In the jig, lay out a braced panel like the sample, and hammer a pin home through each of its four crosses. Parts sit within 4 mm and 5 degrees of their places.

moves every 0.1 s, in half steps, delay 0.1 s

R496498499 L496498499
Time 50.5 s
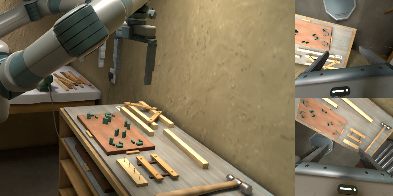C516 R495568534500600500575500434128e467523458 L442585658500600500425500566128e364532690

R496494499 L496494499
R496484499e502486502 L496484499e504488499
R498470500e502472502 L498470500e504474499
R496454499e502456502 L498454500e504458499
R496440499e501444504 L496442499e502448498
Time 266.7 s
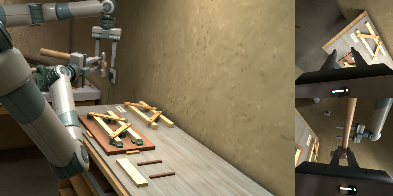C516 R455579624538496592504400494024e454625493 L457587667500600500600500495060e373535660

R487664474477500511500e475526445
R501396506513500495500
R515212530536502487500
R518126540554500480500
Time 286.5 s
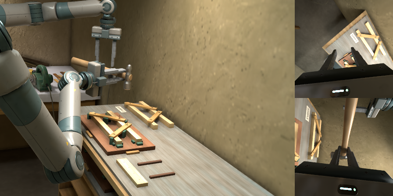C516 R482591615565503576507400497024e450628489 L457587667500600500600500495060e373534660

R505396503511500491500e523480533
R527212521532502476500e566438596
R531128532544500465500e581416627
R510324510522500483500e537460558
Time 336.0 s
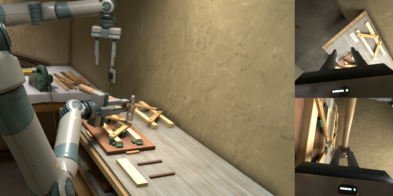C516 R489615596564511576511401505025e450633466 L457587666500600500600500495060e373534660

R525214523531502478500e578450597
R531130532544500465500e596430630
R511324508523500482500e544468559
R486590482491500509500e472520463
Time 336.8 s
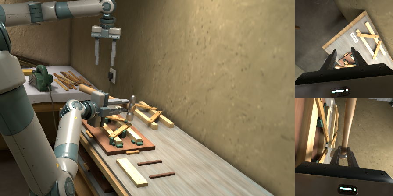C516 R489615596564511576511401505025e450633466 L457587666500600500600500495060e373534660

R524214522531502478500e578450597
R531130532544500465500e597430629
R511324508523500482500e544468559
R486590482491500509500e472520463
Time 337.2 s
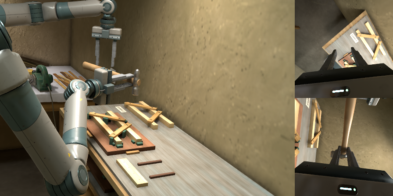C516 R493578600565493576499400491024e458629475 L457587667500600500600500495060e373534660

R468810462466500530500e416558394
R464862457457500536500e409556391
R483662476481500516500e462524451
R505396503511500491500e527484531
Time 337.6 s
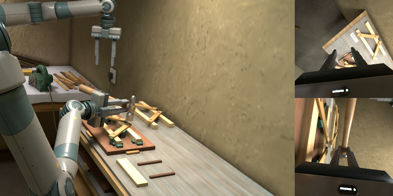C516 R489615596564510576511401505025e450633466 L457587666500600500600500495060e373534660

R525216523531502478500e579450596
R531130532544500465500e596430630
R510324510523500482500e544468559
R486590482491500509500e472520463
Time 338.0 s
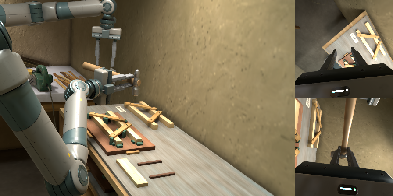C516 R493578600565493576499400491024e458629475 L457587667500600500600500495060e373534660

R468808462466500530500e416558394
R464862457459500537500e410556389
R483662476481500516500e462522451
R507396505511500491500e525484530
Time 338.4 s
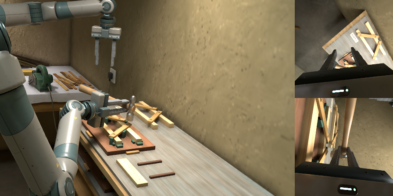C516 R489615596564510576511401504025e450634466 L457587666500600500600500495060e373534660

R527216521532500476500e577452595
R531130532544500465500e597432629
R510324510522500483500e544468559
R486588482491500509500e471518465
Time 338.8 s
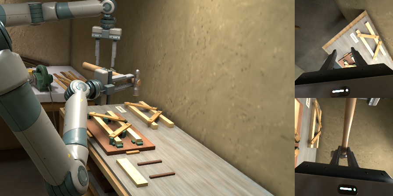C516 R493578600565492576499400491024e458629475 L457587667500600500600500495060e373534660

R468808462466500530500e418556395
R464862457458500534500e411556390
R482662477481500516500e460524452
R503420500507500493500e520488524
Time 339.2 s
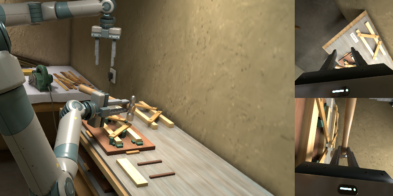C516 R489615596564510576510401505025e450633466 L457587666500600500600500495060e373534660

R513354507515502493500e541478546
R510360510
hold
hold
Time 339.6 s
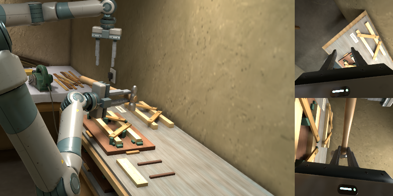C516 R491599598565504576507400500024e453632469 L457587667500600500600500495060e373534660

hold
hold
hold
hold
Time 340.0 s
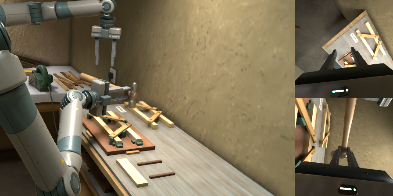C516 R490597597565502576506400498024e453632470 L457587667500600500600500495060e373534660

hold
hold
R505492486498500496500
R511490474492498494500
R525486451483498490500
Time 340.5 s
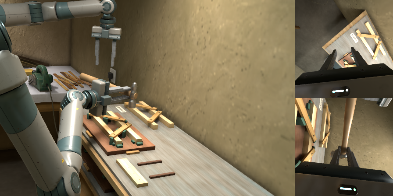C516 R491597597565502576505400498024e454632469 L457587667500600500600500495060e373534660

R538484429474498489500
R551478408466498483500
R558476394460498481500
R563474388458498480500
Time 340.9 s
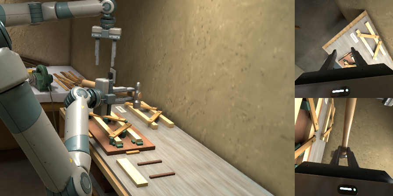C516 R496595588565509576500401512024e464627461 L457587667500600500600500495060e373534660

R564474383456498479500
R564474383456498479500
R565472382456498479500
R565472382455498477500
